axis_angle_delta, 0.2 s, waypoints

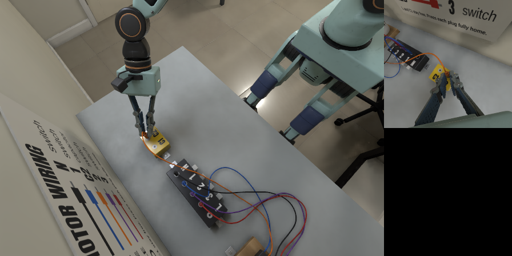R 660 -182 81, 40 40 -82, 71 -71 0, 11. Camera 691 84 620, -24 -31 -92, -76 65 -2

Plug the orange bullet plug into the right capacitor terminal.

position: 0.0 0.1 -0.7; gripper: 0.0
